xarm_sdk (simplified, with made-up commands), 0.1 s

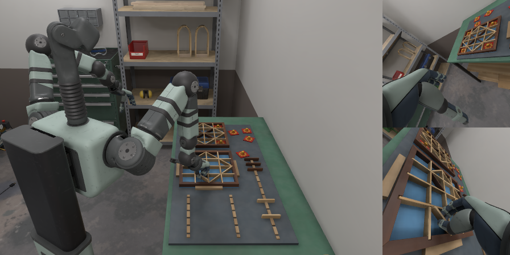R 420 -271 43, 7 -5 -100, 99 -14 8, 3, tips 13 33 103, 20 50 105, 6 48 105, -8 36 48. L 483 184 253, 0 0 -100, -100 0 0, 81, tips 13 10 103, 18 -89 104, 3 -89 105, -11 -90 102. Base. Camera -457 -706 834, 76 43 -48, 49 -87 1
right.set_servo_cartesian([420.0, -270.5, 42.5, 175.5, 2.3, 81.5])
right.set_gripper_position(34)
right.move_thumb(12.8, 33.1, 103.3)
right.move_index(20.0, 49.8, 104.6)
right.move_middle(5.6, 47.9, 104.7)
right.move_ring(-8.5, 35.5, 48.2)
left.set_servo_cartesian([482.6, 184.5, 253.2, 179.9, 0.1, -90.0])
left.set_gripper_position(850)
left.move_thumb(12.6, 10.3, 103.3)
left.move_index(17.8, -89.0, 104.3)
left.move_middle(3.4, -89.5, 105.3)
left.move_ring(-10.6, -90.1, 102.1)
base.move(0.0, 0.0, 0.0)

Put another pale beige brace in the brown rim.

right.set_servo_cartesian([419.4, -270.9, 39.0, 176.6, 2.1, 81.5])
right.set_gripper_position(5)
right.move_thumb(14.8, 41.1, 101.3)
right.move_index(19.0, 45.8, 103.6)
right.move_middle(4.6, 42.9, 102.7)
right.move_ring(-8.4, 35.3, 48.4)
left.set_servo_cartesian([482.5, 184.1, 253.3, 179.9, 0.0, -90.0])
base.move(0.0, 0.2, 0.0)
